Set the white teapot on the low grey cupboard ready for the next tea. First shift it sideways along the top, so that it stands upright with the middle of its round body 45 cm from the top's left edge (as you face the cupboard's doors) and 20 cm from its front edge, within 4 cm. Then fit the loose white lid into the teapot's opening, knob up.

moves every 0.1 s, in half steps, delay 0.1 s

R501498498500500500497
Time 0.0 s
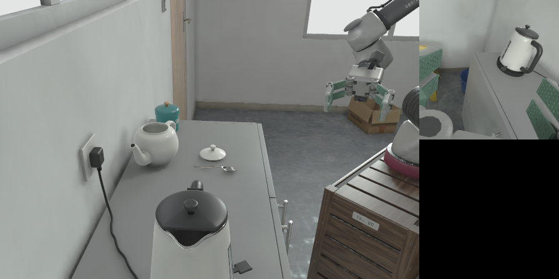C527 R592573444455530416413504548112

R491500505503498499500
R477504514508496497489
R454510527514494493500
R434514540517492490492
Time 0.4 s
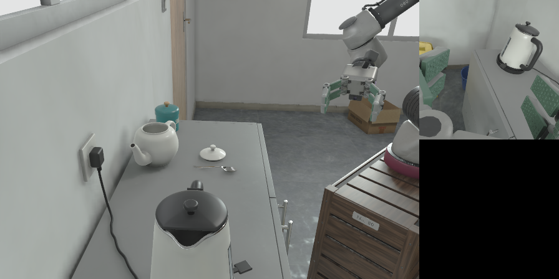C527 R586574448459536416411504546101

R420516552522490489500
R414514556526490489492
R409514558528492490500
R409514558527494492492
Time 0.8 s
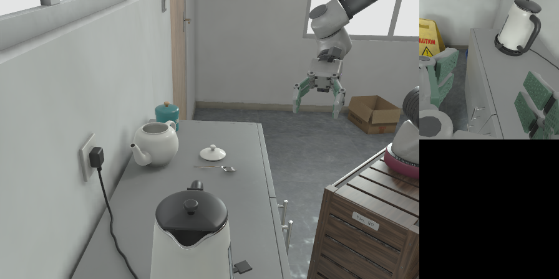C527 R568578460469553421408505539085

R409514558527496492500
R411512558529498493492
R408512560531500493500
R408514560532500496492
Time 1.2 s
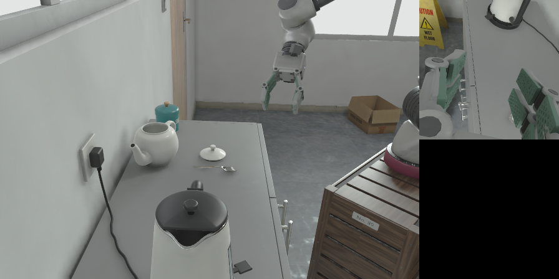C527 R548582473476570433407503537068

R409514558531500498500
R411514558530502500492
R411514558530502500500
R409516558530502501494
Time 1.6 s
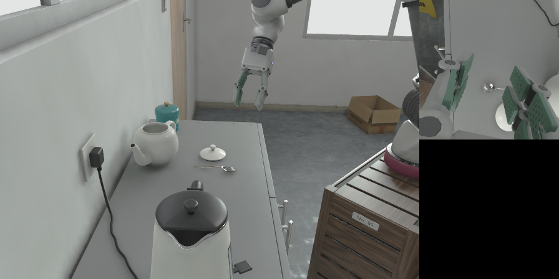C527 R529586486478584450407497536051

R409518558532504502500
R409518558531506504500
R409520558532506507500
R409524558531506509500
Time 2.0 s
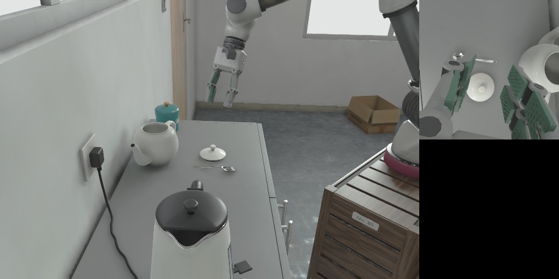C527 R509591499476592470408488537045

R411526554531506509500
R413530555530506510500
R417536550528506511500
R423540544527506513500
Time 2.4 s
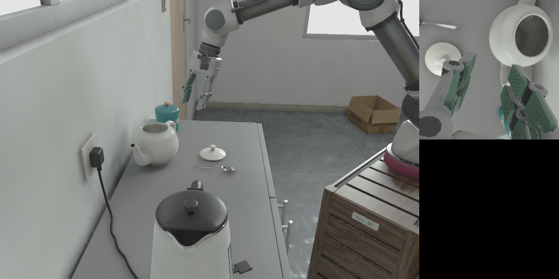C527 R488599513469595493411474537045

R437534532523504512500
R457524521516502509500
R478514511508502506500
R494504504505502504500
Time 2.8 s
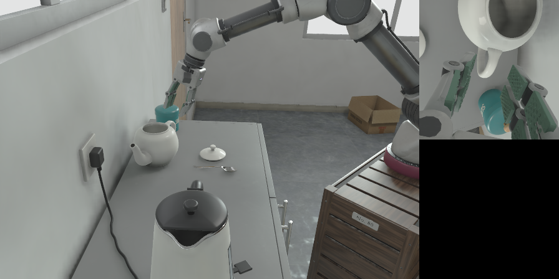C527 R480605517465594503412467535045

hold
hold
hold
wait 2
R504492500
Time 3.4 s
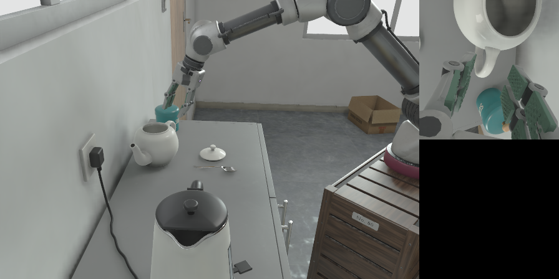C527 R479605517464593504413465535045

hold
hold
hold
R498512504
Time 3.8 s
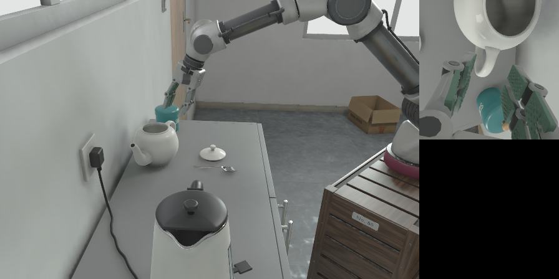C527 R480604517464593504413465535045

R493530506
R486544507
R485546505
R488540504
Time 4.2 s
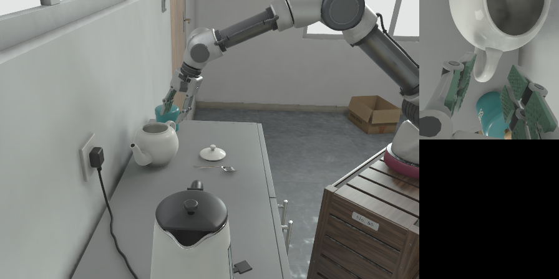C527 R477613518465593504413465535045

R490530502
R496514500
R500502500
hold
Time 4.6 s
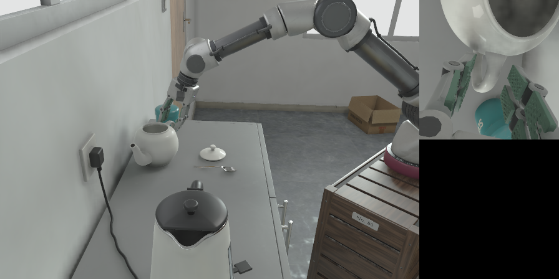C527 R475618518464593504413465535045

R504496502500500500460
R503496499500500500460
R503496499499500502460
R503496499499500502460
R504494502500500500476
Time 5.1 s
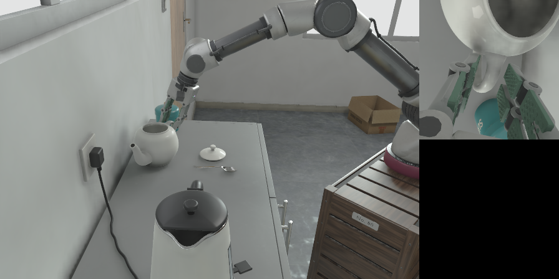C527 R475618518464593504413465535023

hold
hold
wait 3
R512496487
R520496472
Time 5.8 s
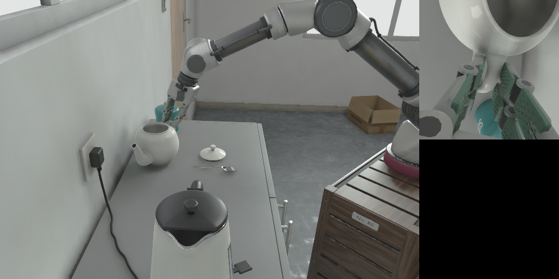C527 R476618518464593504413465536022

R532496455
R538496444499498497500
R543496438
R545496434
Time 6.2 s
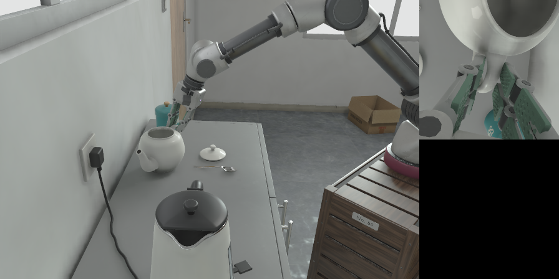C527 R482618507464593504413465535022

R546496435497498497500
R545496434
R545496434497498497500
R545496434
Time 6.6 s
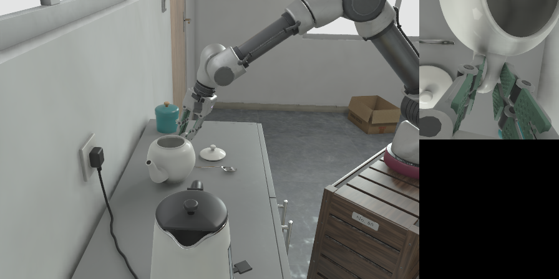C527 R491618493465594504413466535022

R546496435497498497500
R546496437
R545496434498498495500
R544496436
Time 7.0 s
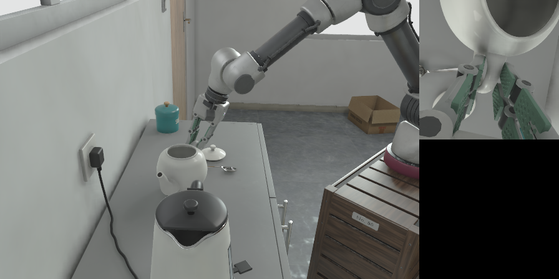C527 R501618479467594503412468536022

R542496440497498497500
R540498445
R531496457
R521496470498498499522
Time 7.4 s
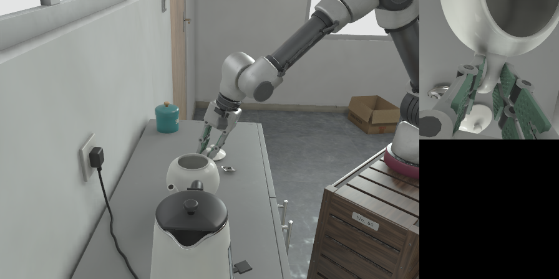C527 R508618467468595503412469535022

R513496484
hold
hold
hold
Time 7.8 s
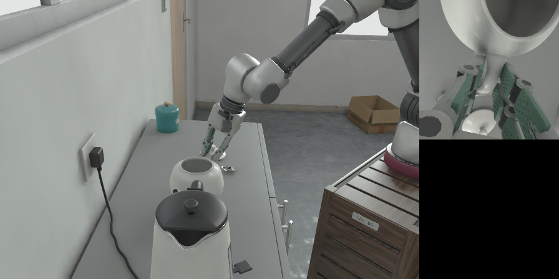C527 R509618465468595502412470535029

hold
hold
hold
R509478499
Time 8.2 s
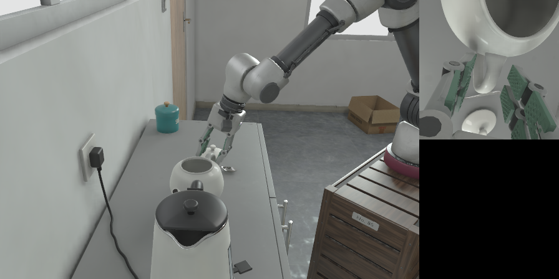C527 R509618465468595502411470535045

R516458504500498500500
R526442526503492499497
R531440552504488500496
R528458579506484500500
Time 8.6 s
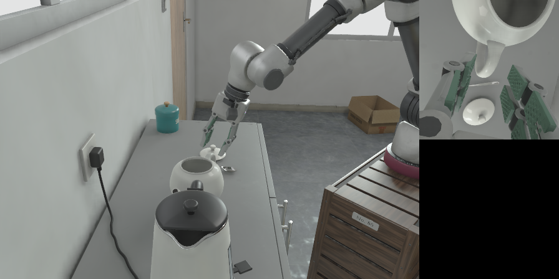C527 R514608471468595502410469530045

R523482596507482499500
R517506606507484499500
R511522604507484499500
R505538593509484499500
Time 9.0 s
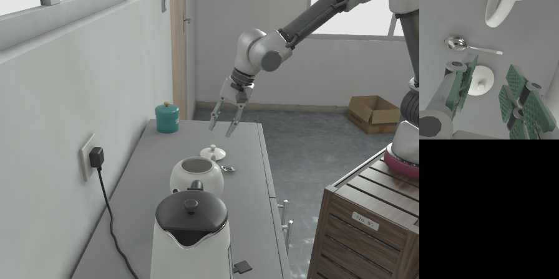C527 R517608492469595501406469517041

R498546577506486500500
R496542552504488500500
R494532530504492500497
R497516512
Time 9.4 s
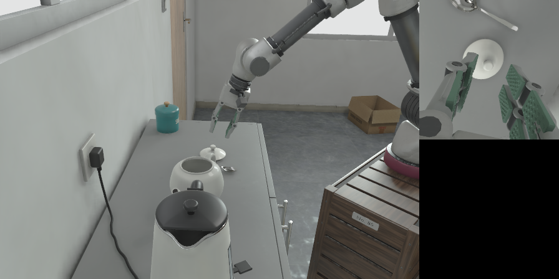C527 R516617505469595502405469507041

hold
hold
hold
hold
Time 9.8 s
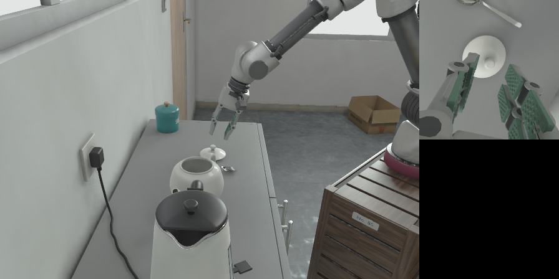C527 R516618505469595502405469507038

hold
hold
hold
R501498498
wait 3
R497512501
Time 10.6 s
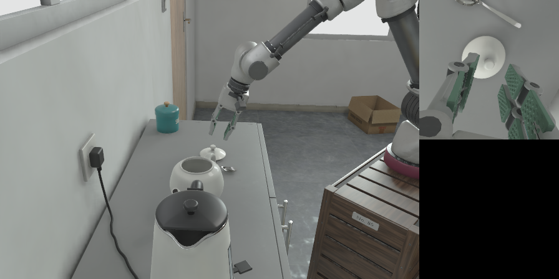C527 R516618505469595502405469507038

R491528501
R487542501499500502500
R487544501
R489538500
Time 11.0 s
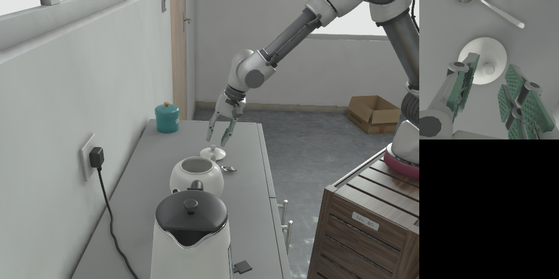C527 R513627505468595502405468507038

R494528500
R497514501
hold
hold
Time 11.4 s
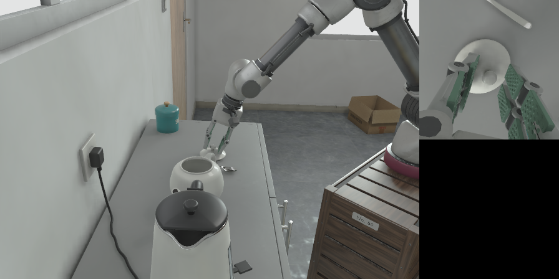C527 R512631505468595502405468507038

R503496499502500501463
hold
hold
hold
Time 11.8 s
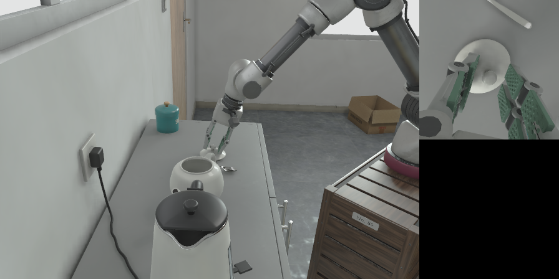C527 R512631505468595503406468507036

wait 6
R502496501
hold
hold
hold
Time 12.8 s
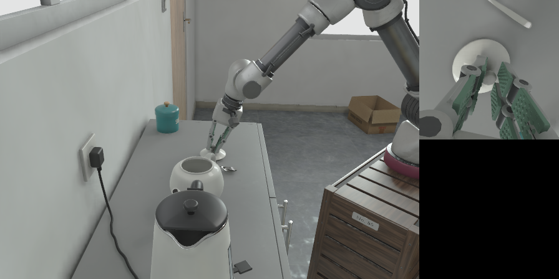C527 R512631505468595503406468507018

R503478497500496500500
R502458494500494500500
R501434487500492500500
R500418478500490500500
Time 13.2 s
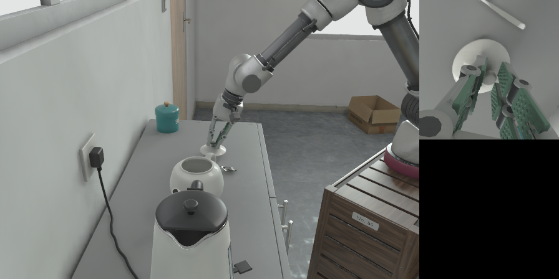C527 R511624504468595501405468503019

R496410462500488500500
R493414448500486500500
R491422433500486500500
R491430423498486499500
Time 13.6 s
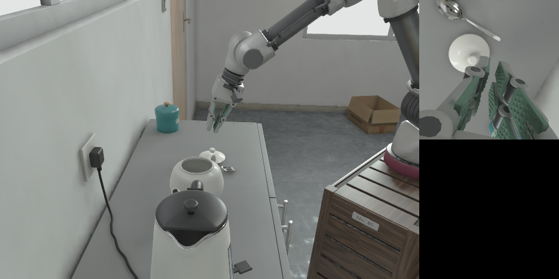C527 R510606493468595499406468494000

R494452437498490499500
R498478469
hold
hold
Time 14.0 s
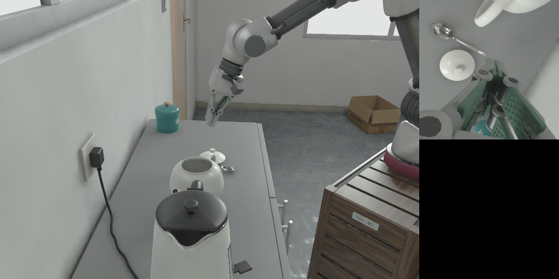C527 R508600485468595497406468490000

R511506511500502500510
R520516525500506500528
R533526542500510500500
R539536553500512500538
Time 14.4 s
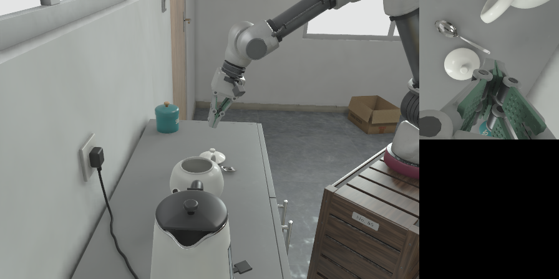C527 R512604490468595498405468494008

R531550550500512500500
R517560537500512500500
R504552521502510501500
R500534511502506501500
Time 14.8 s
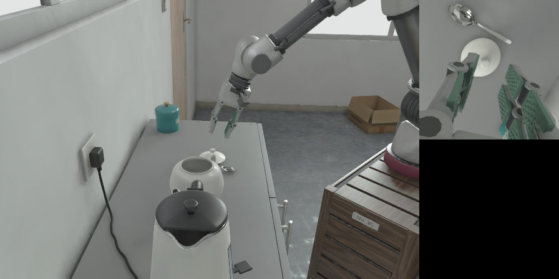C527 R516616498468595500405468502038

R500516504500504500500
R502502501
hold
hold
R496512498
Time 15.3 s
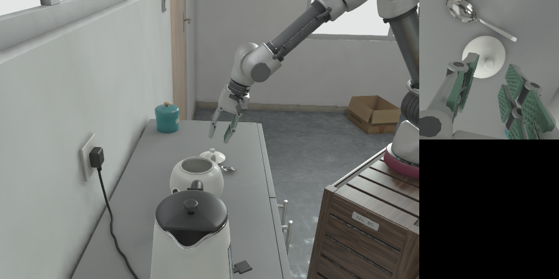C527 R516618499468595501405468503038

R491530501
R487542501
R487544501
R487540499501498503500
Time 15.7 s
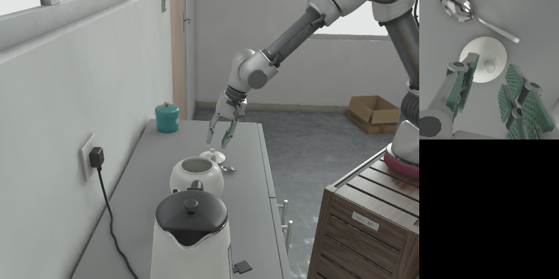C527 R513625499469595501405469503038

R492528499
R498512499
R500502500500500500500
hold
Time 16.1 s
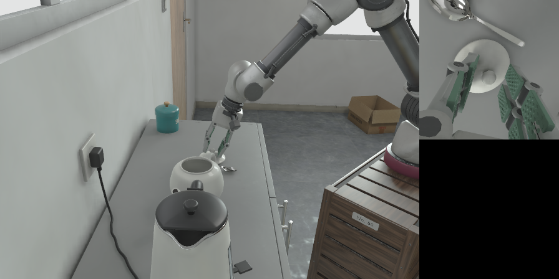C527 R511631499468595501405468502038

R503496499500500500462
hold
hold
hold
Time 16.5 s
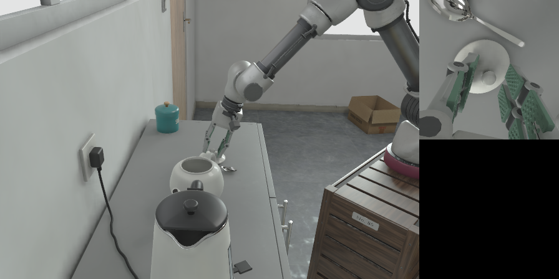C527 R511631499468595501405468502037

hold
hold
hold
hold
R503478499500498500500
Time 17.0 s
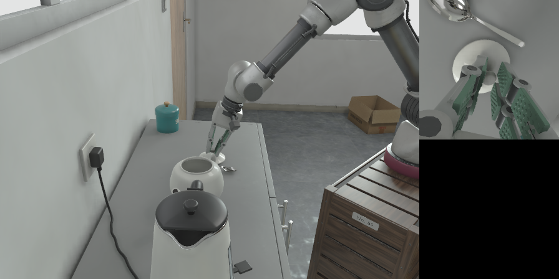C527 R511631499468595501405468502017

R502456494500496500500
R502428486500492500500
R497410475500490500500
R495402459500488500500
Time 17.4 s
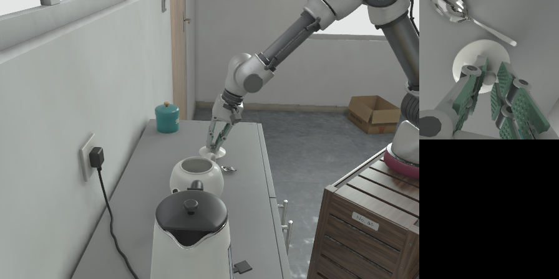C527 R511621497468595500405468498017

R493406443500486500500
R491416427500486500500
R489428417500486500500
R486442408500486500500
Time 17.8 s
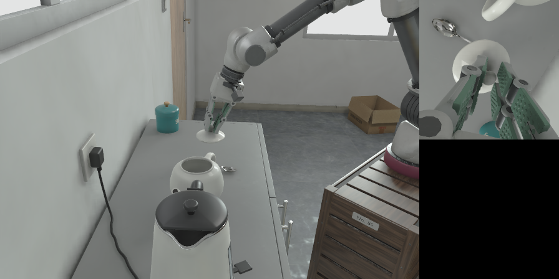C527 R509602484468595497406468489017

R487454401497486501500
R484466396497486501500
R485476394500486500500
R485490399500488500500
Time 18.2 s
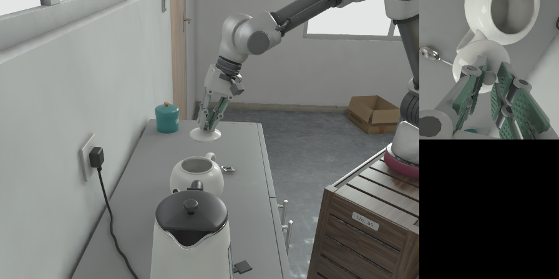C527 R505593462469595494407468479017

R488502409497490501500
R491510432497492501500
R496514457499494502500
R499508480499496502500
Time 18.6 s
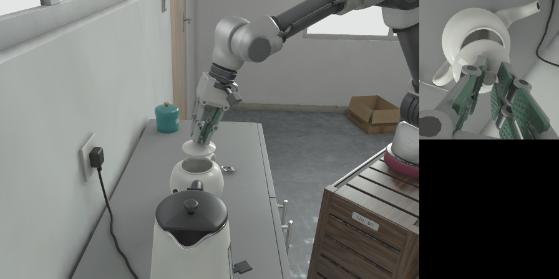C527 R502595445470595492409468473017

hold
hold
hold
hold
hold
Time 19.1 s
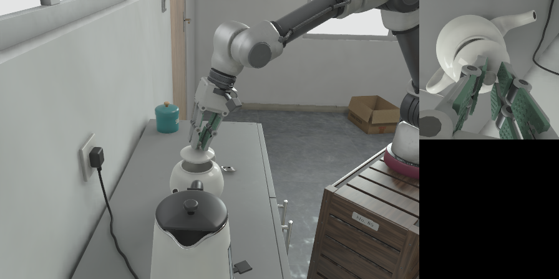C527 R501596443469595491410468472017

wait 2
R501510503
R501524503
R502528501
R504522500
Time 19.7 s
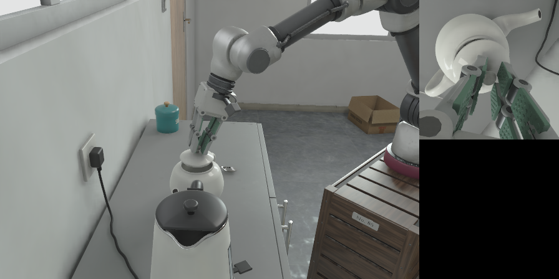C527 R501601444469595491410468472017

R504518502
R502514501
R503508499
hold
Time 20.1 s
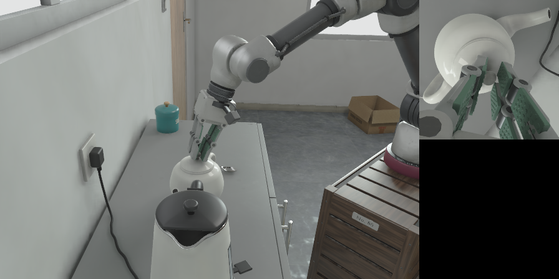C527 R501604444469595491410468472017

hold
hold
R504500500500500500521
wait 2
R502500501
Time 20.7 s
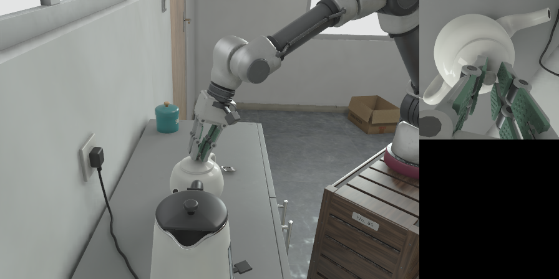C527 R501604444469595491410468472022

hold
hold
R506488500500500500537
R510474502
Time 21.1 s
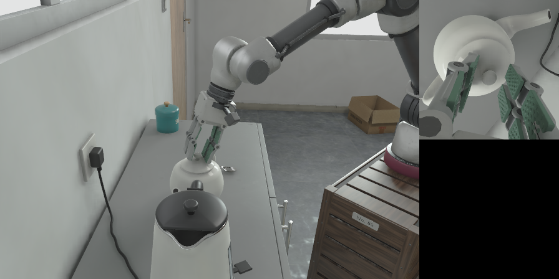C527 R501605444469595491410468472041

R516456504500500500540
R521440507500500500538
R527424507
R531416509
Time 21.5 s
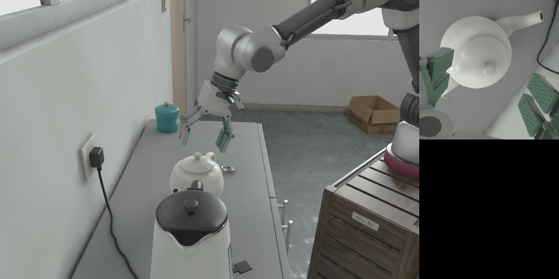C527 R504595445469595491410468472110

R529416508
R526424506
R522438505
R516454504
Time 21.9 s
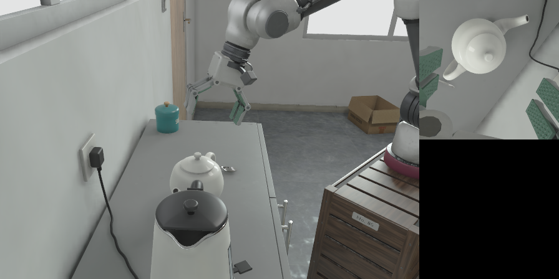C527 R510578446469595491410468472112

R510474502
R506488500
hold
hold
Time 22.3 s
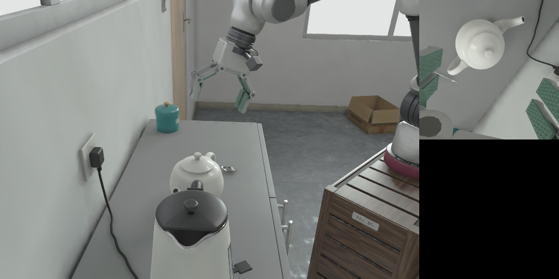C527 R511574447469595491410468472112

hold
hold
hold
hold
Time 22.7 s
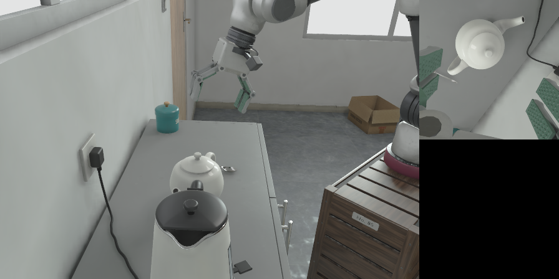C527 R511574447469595491410468472112

hold
hold
hold
hold
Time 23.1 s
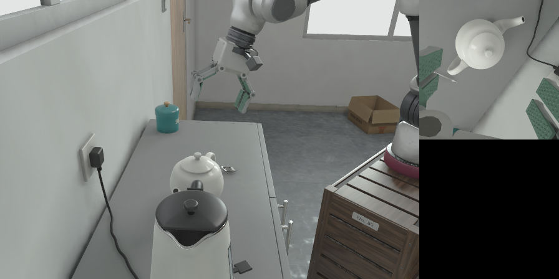C527 R511574447469595491410468472112

done
